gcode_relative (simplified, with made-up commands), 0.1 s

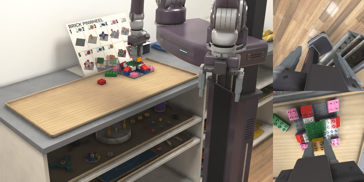R 29 -581 96, 0 0 -100, -93 -37 0, 30. L 187 336 281, 1 1 -100, 71 -71 0, 94. Base. Camera 837 1161 742, -38 -83 -40, -91 42 -1

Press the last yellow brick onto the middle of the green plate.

T1 G91 G1 X2.8 Y-6.0 Z-2.4 A0.0 B0.0 C0.0 S0.0
T2 G91 G1 X0.4 Y-0.4 Z0.0
